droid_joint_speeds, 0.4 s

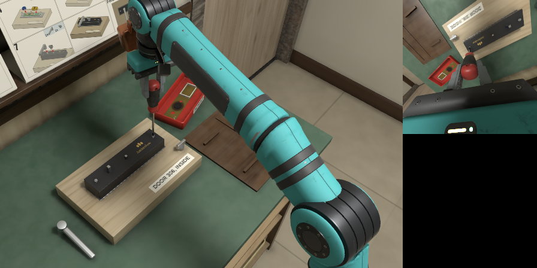R joints 7 19 63 0 98 5, 830 -90 265, 0 0 -100, 20 98 0, 31. Base. Camera 250 427 992, 41 -52 -75, -72 -69 8

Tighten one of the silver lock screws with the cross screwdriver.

[0.01, -0.02, 0.03, 0.01, -0.02, 2.08, 0.80, 0.000, 0.000, 0.000]
